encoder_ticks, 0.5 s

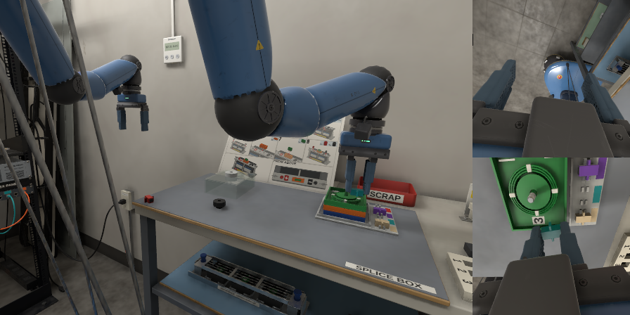R joints 37 9 97 0 -107 -37, 407 -462 94, 0 1 -100, 0 -100 -1, 26. L joints 11 26 88 0 -114 -11, 568 308 178, 0 0 -100, 0 -100 0, 94. Torso joints 801. Base. Camera -188 -376 261, 93 32 -20, 33 -94 3
2472,2154,3152,2053,835,1628,26,2169,2343,3051,2048,750,1927,94,801,0,0,2048

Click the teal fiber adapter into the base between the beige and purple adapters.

2517,2240,2960,2046,946,1658,16,2170,2343,3051,2048,750,1926,94,801,0,0,2048
